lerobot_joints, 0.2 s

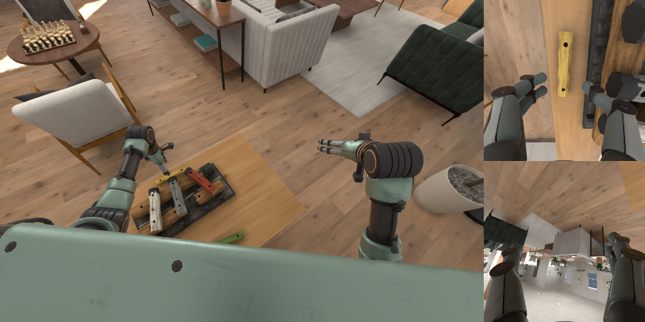R joints -1 14 140 3 -95 -86, 494 -281 379, 68 -13 -72, 1 99 -16, 126, tips 0 -75 146, 12 74 147, -12 74 147. L joints 14 22 76 21 -90 31, 492 407 107, 0 0 -100, -80 -59 0, 53, tips 0 36 145, 12 -35 147, -12 -35 147. Torso joints 881. Base. Camera 131 18 847, 50 4 -86, 10 -100 1
{"right_j1.pos": -1.4, "right_j2.pos": 13.5, "right_j3.pos": 139.8, "right_j4.pos": 2.7, "right_j5.pos": -95.1, "right_j6.pos": -85.7, "right_grip.pos": 100, "right_thumb_x.pos": 0.0, "right_thumb_y.pos": -74.9, "right_thumb_z.pos": 145.6, "right_index_x.pos": 11.5, "right_index_y.pos": 73.7, "right_index_z.pos": 146.7, "right_middle_x.pos": -11.5, "right_middle_y.pos": 73.7, "right_middle_z.pos": 146.7, "left_j1.pos": 13.7, "left_j2.pos": 22.4, "left_j3.pos": 76.3, "left_j4.pos": 21.5, "left_j5.pos": -90.5, "left_j6.pos": 31.3, "left_grip.pos": 42, "left_thumb_x.pos": 0.0, "left_thumb_y.pos": 35.7, "left_thumb_z.pos": 145.4, "left_index_x.pos": 11.5, "left_index_y.pos": -34.6, "left_index_z.pos": 146.8, "left_middle_x.pos": -11.5, "left_middle_y.pos": -34.7, "left_middle_z.pos": 146.7, "t1.pos": 881.2, "forward.pos": 0.0, "left.pos": 0.0, "turn_left.pos": 0.0}

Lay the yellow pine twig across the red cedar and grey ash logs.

{"right_j1.pos": -1.3, "right_j2.pos": 13.4, "right_j3.pos": 139.8, "right_j4.pos": 2.5, "right_j5.pos": -95.2, "right_j6.pos": -85.8, "right_grip.pos": 100, "right_thumb_x.pos": 0.0, "right_thumb_y.pos": -74.9, "right_thumb_z.pos": 145.6, "right_index_x.pos": 11.5, "right_index_y.pos": 73.6, "right_index_z.pos": 146.8, "right_middle_x.pos": -11.5, "right_middle_y.pos": 73.6, "right_middle_z.pos": 146.8, "left_j1.pos": 13.7, "left_j2.pos": 22.3, "left_j3.pos": 76.0, "left_j4.pos": 21.3, "left_j5.pos": -90.1, "left_j6.pos": 31.5, "left_grip.pos": 43, "left_thumb_x.pos": 0.0, "left_thumb_y.pos": 36.0, "left_thumb_z.pos": 145.4, "left_index_x.pos": 11.5, "left_index_y.pos": -34.9, "left_index_z.pos": 146.8, "left_middle_x.pos": -11.5, "left_middle_y.pos": -35.1, "left_middle_z.pos": 146.8, "t1.pos": 881.2, "forward.pos": 0.1, "left.pos": 0.0, "turn_left.pos": 0.0}
